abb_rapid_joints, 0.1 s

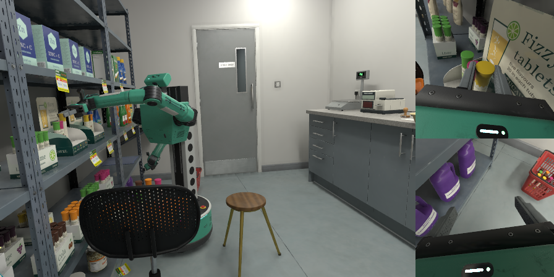R joints -66 7 -13 128 135 107 121, -68 -346 532, -43 -70 -57, -90 32 29, 110. L joints 114 7 -105 77 39 -76 -89, 806 -9 1098, 95 18 -25, 19 -98 0, 33. Torso joints 457. Base. Camera 1530 1391 1170, -81 -56 -17, -56 83 -5
T_ROB_R: MoveAbsJ [-65.9,7.1,-13.2,128.3,134.6,106.8,121.2], vmax, fine, tool0;
T_ROB_R: g_MoveTo 110.0;
T_ROB_L: MoveAbsJ [114.0,7.4,-104.6,77.1,39.4,-75.8,-88.5], vmax, fine, tool0;
T_ROB_L: g_MoveTo 33.1;
Set_torso [456.6];
Set_base [0.0,0.0,0.0];

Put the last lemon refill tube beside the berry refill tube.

T_ROB_L: MoveAbsJ [113.6,7.4,-104.8,77.3,38.9,-75.7,-88.1], vmax, fine, tool0;
T_ROB_L: g_MoveTo 28.1;
Set_base [0.2,0.0,0.0];
